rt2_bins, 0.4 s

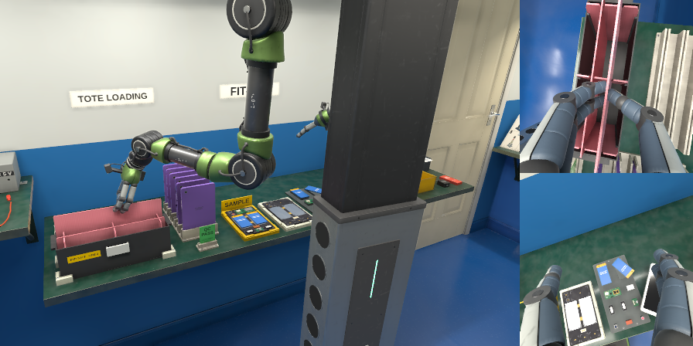R 556 -243 1118, 65 -4 -76, -13 -99 -6, 126, tips 0 -75 146, 12 74 147, -12 74 147. L 366 565 993, -18 40 -90, 98 17 -12, 0, tips 0 8 144, 12 -6 146, -12 -6 146. Base. Camera -760 558 1542, 86 -36 -37, -37 -93 3

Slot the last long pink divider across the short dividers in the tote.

0 128 128 128 128 128 128 0 128 128 128 128 128 128 128 128 128 128 126 126 133 128 128 255 128 128 128 128 128 128 128 128 128 128 128 128
